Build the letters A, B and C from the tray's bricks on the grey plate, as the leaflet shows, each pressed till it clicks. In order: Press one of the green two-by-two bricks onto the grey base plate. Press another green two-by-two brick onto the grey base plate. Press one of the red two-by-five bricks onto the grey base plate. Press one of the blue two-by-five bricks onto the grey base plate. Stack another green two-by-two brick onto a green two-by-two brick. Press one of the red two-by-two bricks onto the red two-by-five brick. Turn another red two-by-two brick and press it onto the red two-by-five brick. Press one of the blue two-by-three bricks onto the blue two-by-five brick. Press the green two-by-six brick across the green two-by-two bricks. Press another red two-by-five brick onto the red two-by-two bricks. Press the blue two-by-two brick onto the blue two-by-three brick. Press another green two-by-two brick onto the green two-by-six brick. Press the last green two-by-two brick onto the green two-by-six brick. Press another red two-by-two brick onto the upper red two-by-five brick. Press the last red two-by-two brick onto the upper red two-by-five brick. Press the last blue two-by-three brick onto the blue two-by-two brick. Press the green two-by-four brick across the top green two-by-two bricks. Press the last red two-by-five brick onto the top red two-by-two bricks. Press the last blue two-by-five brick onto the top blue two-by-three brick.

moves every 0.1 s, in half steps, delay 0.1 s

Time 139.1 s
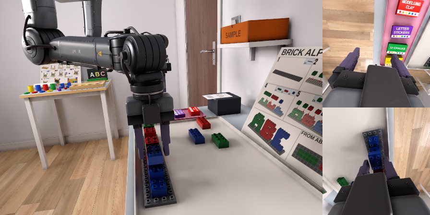C516 R492557351500600500401500486044e418492399 L498548490500600500501500400094e413492522

R502436500
R507424505
R531454527500502500500
R556498550
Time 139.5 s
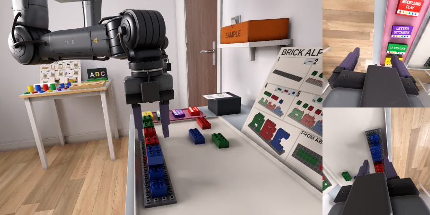C516 R492544352500600500401500486044e414492391 L498548490500600500501500400094e413492522

R569522561
R569532561
R569536559500502500500
R569536561
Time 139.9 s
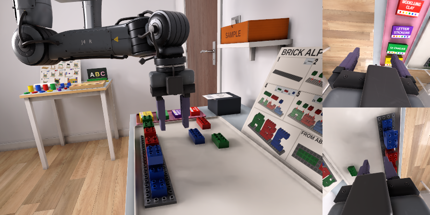C516 R506547364500600500401500487044e422493388 L498548490500600500501500400094e413492522

R569534561
R567534561
R567534561500502500500
R569534559
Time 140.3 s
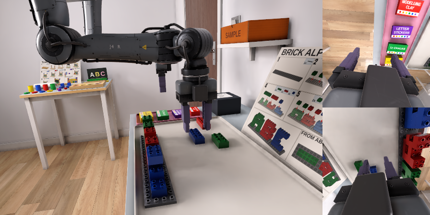C516 R522555377500600500401500488044e436493391 L498548490500600500501500400094e413492522

R569534559
R563534555
R545530541502502498500
R525526523
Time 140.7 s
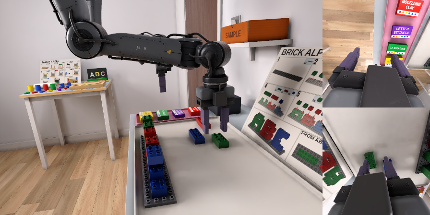C516 R537563390499600499401499489044e451490399 L498548490500600500501500400094e413492522

R509516509
hold
R500500500
hold
R500504500
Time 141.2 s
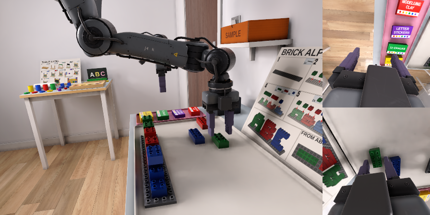C516 R540566393500600500401500489044e455488402 L498548490500600500501500400094e413492522

R500520500
R500532500
R500528500
R502518500
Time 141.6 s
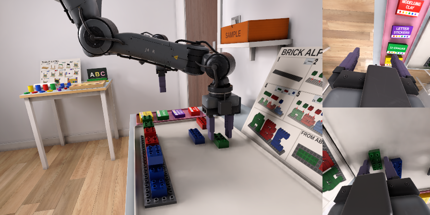C516 R540570393500600500401500489044e457488403 L498548490500600500501500400094e413492522

R500510500
hold
hold
R500500500500500500472
